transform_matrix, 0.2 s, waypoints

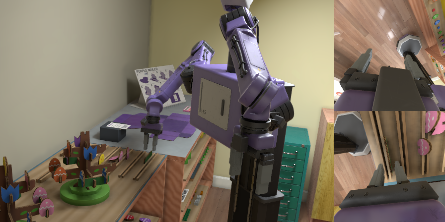R 151 -476 852, 12 13 -98, 75 -66 0, 32. L 333 484 1149, 0 0 -100, 0 -100 0, 94. Base. Camera 922 1194 1560, -44 -86 -27, -90 44 6
right matrix: 0.652 0.749 0.115 0.151 0.738 -0.662 0.130 -0.476 0.174 0.001 -0.985 0.852; gripper: 0.032
left matrix: 1.000 0.000 0.000 0.333 0.000 -1.000 0.000 0.484 0.000 0.000 -1.000 1.149; gripper: 0.094
base: 0.000 0.000 0.000

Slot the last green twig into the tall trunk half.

right matrix: 0.649 0.752 0.114 0.150 0.741 -0.659 0.130 -0.476 0.173 0.000 -0.985 0.849
